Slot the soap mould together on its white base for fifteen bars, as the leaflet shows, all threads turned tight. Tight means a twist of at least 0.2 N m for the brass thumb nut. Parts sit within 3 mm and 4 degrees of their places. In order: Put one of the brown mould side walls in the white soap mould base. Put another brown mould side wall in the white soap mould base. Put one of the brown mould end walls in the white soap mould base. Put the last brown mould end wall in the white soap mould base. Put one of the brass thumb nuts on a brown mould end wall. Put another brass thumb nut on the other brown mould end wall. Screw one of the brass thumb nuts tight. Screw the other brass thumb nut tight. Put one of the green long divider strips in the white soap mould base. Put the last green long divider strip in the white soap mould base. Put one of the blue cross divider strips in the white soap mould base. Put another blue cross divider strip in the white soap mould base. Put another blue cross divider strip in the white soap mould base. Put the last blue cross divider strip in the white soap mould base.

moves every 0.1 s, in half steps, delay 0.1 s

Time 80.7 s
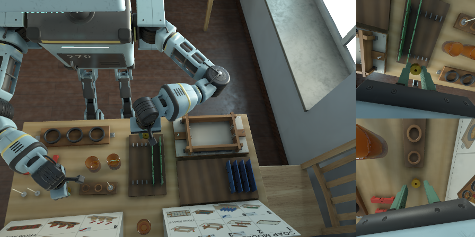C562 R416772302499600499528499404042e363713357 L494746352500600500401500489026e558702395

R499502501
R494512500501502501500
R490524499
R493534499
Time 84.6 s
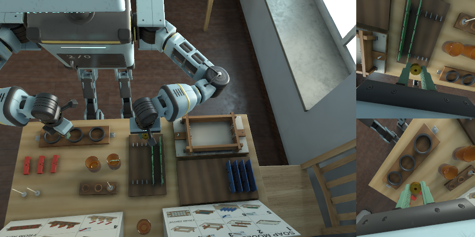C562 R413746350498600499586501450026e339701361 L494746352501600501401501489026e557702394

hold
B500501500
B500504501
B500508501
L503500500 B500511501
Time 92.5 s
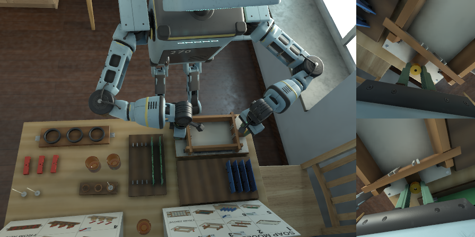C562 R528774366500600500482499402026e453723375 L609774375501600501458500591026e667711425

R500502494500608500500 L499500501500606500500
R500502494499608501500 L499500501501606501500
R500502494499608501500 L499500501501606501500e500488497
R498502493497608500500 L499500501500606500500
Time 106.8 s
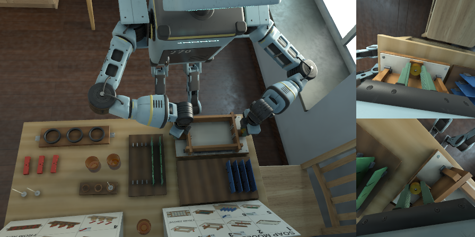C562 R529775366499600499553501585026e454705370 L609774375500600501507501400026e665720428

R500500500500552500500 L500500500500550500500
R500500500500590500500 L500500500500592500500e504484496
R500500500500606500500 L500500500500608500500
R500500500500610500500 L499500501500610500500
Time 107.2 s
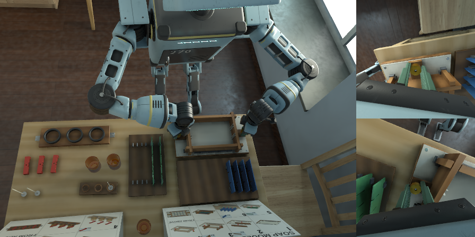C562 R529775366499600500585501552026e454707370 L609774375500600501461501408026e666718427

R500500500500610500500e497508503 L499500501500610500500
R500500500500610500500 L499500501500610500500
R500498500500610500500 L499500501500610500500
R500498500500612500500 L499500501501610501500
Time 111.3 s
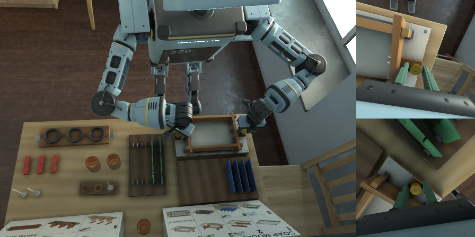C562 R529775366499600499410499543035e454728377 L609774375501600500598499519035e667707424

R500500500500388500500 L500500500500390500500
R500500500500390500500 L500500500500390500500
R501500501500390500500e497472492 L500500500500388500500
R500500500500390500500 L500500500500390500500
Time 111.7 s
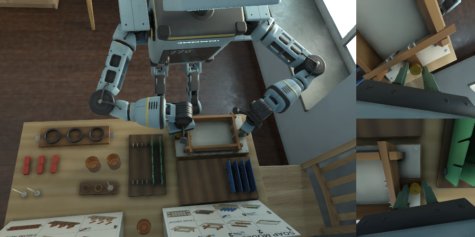C562 R529775366499600499408498461035e453723375 L609774375501600501552499585035e667709425

R500498500501390499500 L500500500500390500500
R501500501501388499500 L500502500500388500500e500506500
R500500500500390500500 L500500500500390500500
R500500500500390500500 L500498500500390500500
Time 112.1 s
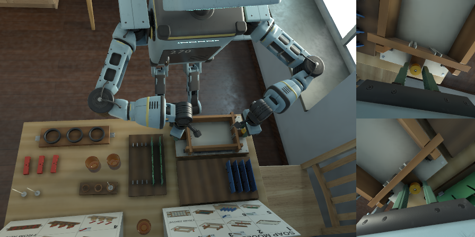C562 R529775366500600499467499406035e453718374 L609774375501600501471499596035e666710425

R500498500500390500500 L500498500500390500500
R500500500500390500500e500476494 L500500500500390500500
R501500501500388500500 L500502500501388499500
R500500500500390500500 L500500500500390497500
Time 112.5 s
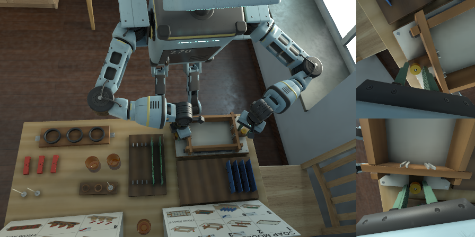C562 R529775366499600499548500412035e453714372 L609774375500600501409499542035e666713426

R500502500501390499500 L500500500499390499500
R500500500501388499500 L500498500500388500500e500506503
R499500501500390500500 L500500500500390500500
R500500500500390500500 L500500500500390500500
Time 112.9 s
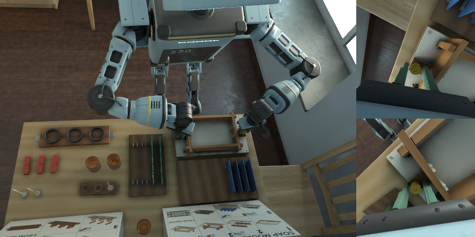C562 R529775366500600500597500477035e453710371 L609774375500600501408500461035e666715427

R500500500500390500500 L500502500500390500500
R501500501500390500500e505480494 L500500500500390500500
R501500501500388500500 L500500500500388500500
R500498500500394500500 L500500500501394499500e497508500
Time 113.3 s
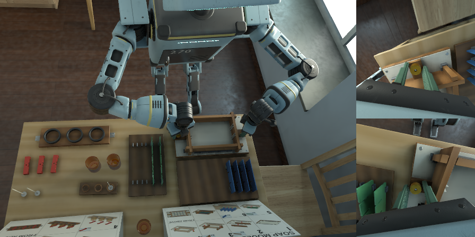C562 R529775366499600500582501557035e454707371 L609774375499600500467500406035e666718428

R500500500500432500500 L500500500501432499500
R500502500500474500500 L500502500500474500500
hold
hold
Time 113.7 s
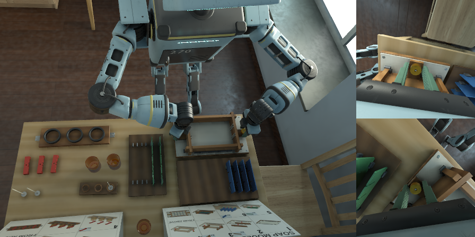C562 R529775366499600500553501585035e455705370 L609774375500600501508501400035e665720428

R499500499500500500465 L500500500500500500465
hold
R500500500
hold
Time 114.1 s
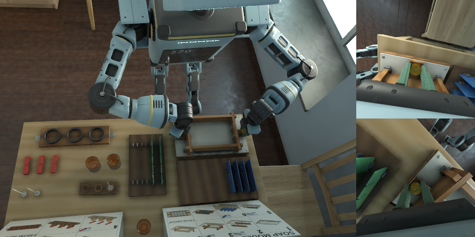C562 R529775366499600500553501585026e454705370 L609774375500600501508501400026e665720428

R500500500500506500500 L500500500500506500500
R500500500500542500500 L500500500500544500500
R500500500500584500500 L500500500500586500500
R500500500500606500500 L500500500500606500500
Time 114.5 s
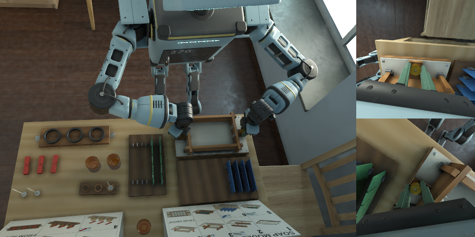C562 R529775366499600500570501571026e454706370 L609774375500600501485501401026e665719428

R500498500500610500500 L500500500500608500500
R500498500500610500500e499508501 L499500501500610500500e503482494
R499498499500610500500 L499500501500610500500
R499498499500612500500 L499500501500610500500
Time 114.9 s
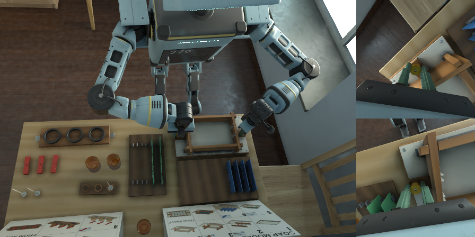C562 R529775366500600500600500497026e453709371 L609774375500600501417501444026e666717427

R500498497500612500500 L499500501500612500500
R500498497501610501500 L499500501500612500500
R500498497501610501500 L499500501501610501500e501484496
R500498497499612501500 L499500501501610501500
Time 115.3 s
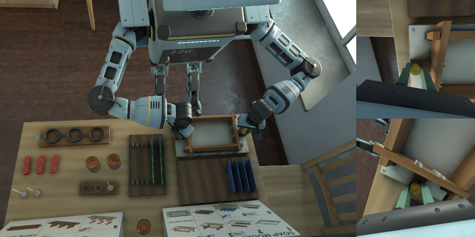C562 R529775366500600500564500423026e453713372 L609774375500600501403500525026e666715426

R500498497499612501500 L499500501500610500500
R500498497500610500500 L499500501500610500500
R500498497500610500500 L500500500501612501500
R500498497500610500500e500512503 L500500500501612501500
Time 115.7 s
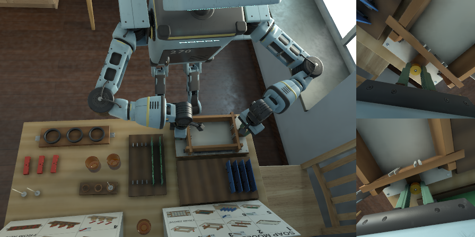C562 R529775366500600499486499401026e453717373 L609774375501600501453500588026e666712425

R500498497500612500500 L500500500501610501500e503484497
R498498496500612500500 L500500500501610501500
R498498496500612500500 L500500500500612500500
R498498496500610500500 L500498500500610500500
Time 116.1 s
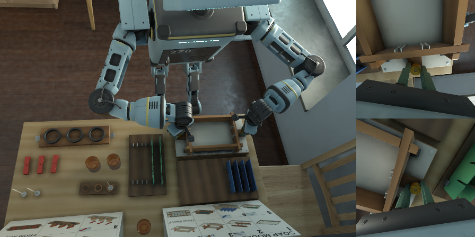C562 R529775366500600499417499444026e453720374 L609774375501600501534499594026e666709425

R498496496500610500500 L500498500500610500500
R498496496500610500500 L500498500500610500500e500486497
R498496496500612500500 L500498500500610500500
R498496496500612500500 L500498500500610500500
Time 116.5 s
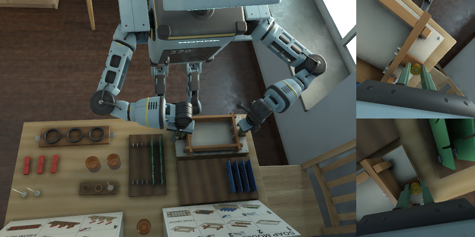C562 R529775366499600499403500524026e453725376 L609774375501600500593499537026e667707424

R498496496499610501500 L500498500500610500500
R497496494500610503500e505518507 L500498500500610500500
R497496494501606501500 L500498500500604500500
R498496496500570500500 L500498500500570500500
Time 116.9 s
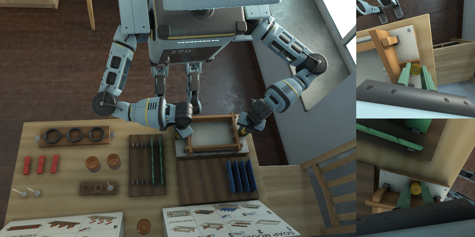C562 R529775366498600500452500588025e454731379 L609774375501600500590499457026e667706424

R503496497499526499500
R503496497
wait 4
L500496500
hold
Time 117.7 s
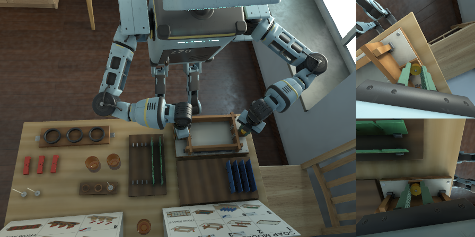C562 R528775366499600500473500596024e454733380 L609774375500600500580500440026e667705424

hold
R500500500500500500500
hold
hold
hold
R500500500500500500500
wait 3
R500500500500500500511 L500496500500502500510
L500496500500502500509
hold
hold
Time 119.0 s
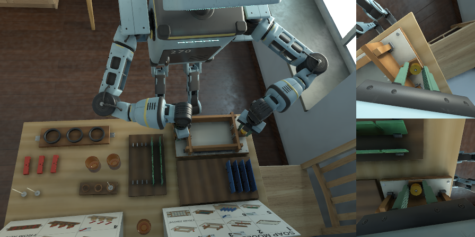C562 R528775366499600500473500596035e454733380 L609774375500600500579500439035e667705424

R500500500500492500500 L500502500501492499500
R501498499500452500500 L500500500500452500500
R503496497500410500500 L499500501500412500500
R503496497499392499500 L500500500500394500500
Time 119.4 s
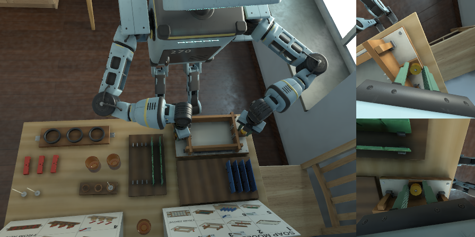C562 R528775366499600500458500591035e454732379 L609774375501600500588499452035e667705424

R500500500499390499500 L500502500500390500500
R500500500500390500500 L500500500500388500500e499508501
R500500500500390500500 L500500500500390500500
R501498501500388500500 L500498500500390500500
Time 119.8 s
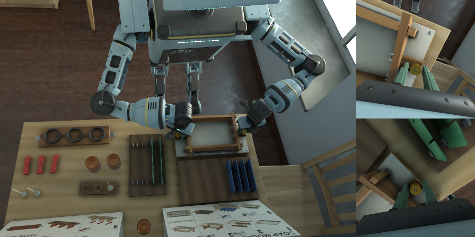C562 R528775366499600499405499532035e454726377 L609774375501600501595499531035e667708425

R501500501500390500500 L500502500500390500500e500506500
R501500501500390500500e497474489 L500500500500390500500
R500500500500388500500 L500500500500388500500
R500498500499388499500 L500498500500388500500
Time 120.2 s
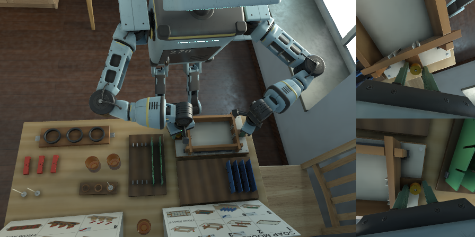C562 R529775366499600499413498451035e453721375 L609774375501600501541499591035e666709425

R500500500500390500500 L500500500500390500500
R500500500500390500500 L500500500500390500500
R500500500501390499500 L500500500499390499500
R499500501500390500500 L500500500501390499500e499506501
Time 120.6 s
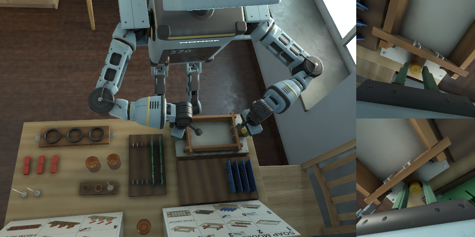C562 R529775366499600499479498402035e453717373 L609774375500600501459499591035e666712426

R500498500500390500500 L500500500500390500500
R500500500500388500500 L500500500500390500500
R500502500500388500500e503478494 L501502501500388500500
R500500500500390500500 L500500500501390499500
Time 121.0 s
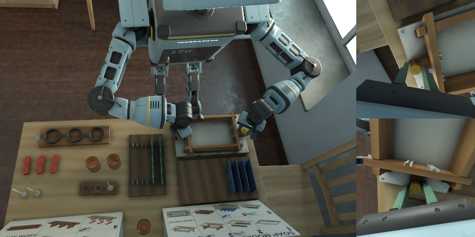C562 R529775366500600499559500419035e453713372 L609774375500600501405499531035e666715426

R500498500500390500500 L500500500501390499500
R501500501503390500500 L499500499499390499500
R501500501501390501500 L500500500499390499500e500508503
R500500500500388500500 L500500500500388500500
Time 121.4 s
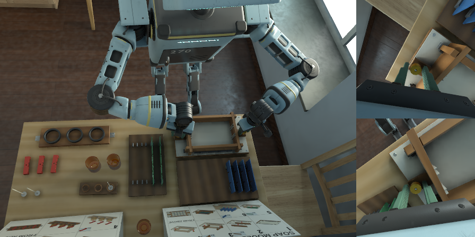C562 R529775366499600500599501489035e454709371 L609774375500600501413500451035e665718427

R500500500500390500500 L500500500500388500500
R500500500500390500500 L500500500500390500500
R500500500501396499500e503482497 L500500500500398500500
R500500500501436499500 L500500500500436500500
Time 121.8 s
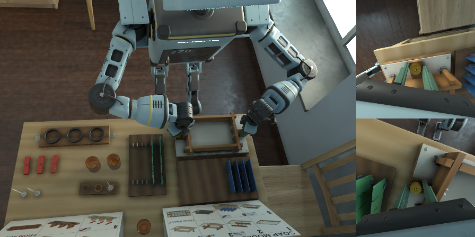C562 R529775366499600500575501567035e454707370 L609774375500600500479500402035e665721428

R500500500500478500500 L500502500
hold
hold
L500500500500500500500
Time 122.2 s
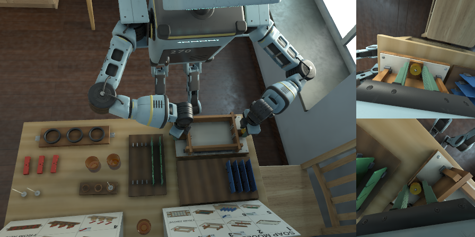C562 R529775366499600500553501585035e455705370 L609774375500600500507500400035e665722429

R500500500500500500465 L500500500500500500465
hold
hold
hold
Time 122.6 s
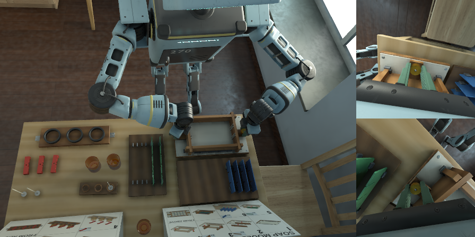C562 R529775366499600500553501585024e455705370 L609774375500600500507500400026e665722429

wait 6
R500500500500546500500 L500502500500546500500
R500500500500592500500 L500502500500592500500
R500500500500610500500 L500502500500610500500e504480493
R501500499500612500500 L499500501500612500500
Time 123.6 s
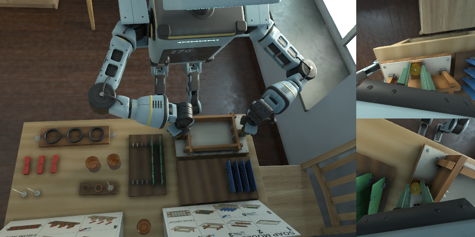C562 R529775366499600500584501554024e454706371 L609774375500600501464500407026e665721428

R500500497499610501500 L499500501500610500500
R500500497499610501500 L499500501500610500500
R500500497500610500500e497510503 L499500501500610500500
R500500497500612500500 L499500501500612500500
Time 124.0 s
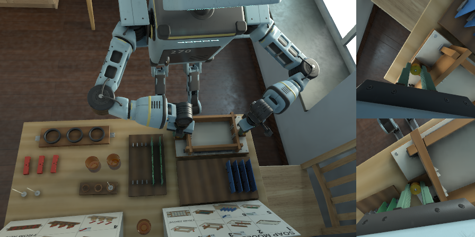C562 R529775366500600500597500474024e453710371 L609774375500600501407500464026e666717427

R500500497500612500500 L499500501501612501500
R500498497500610500500 L499500501501610501500e503484494
R500498497501610501500 L499500501500610500500
R500498497501610501500 L500500500500610500500
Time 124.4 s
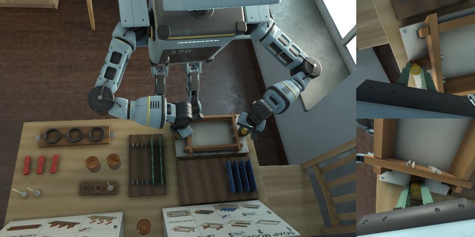C562 R529775366500600499545499411024e453713372 L609774375500600501411500545026e666714426

R500498497500612500500 L500500500500612500500
R497498497500612500500e500512506 L500500500500610500500
R497498497500610500500 L500500500500610500500
R497498497500610500500 L500500500501610501500
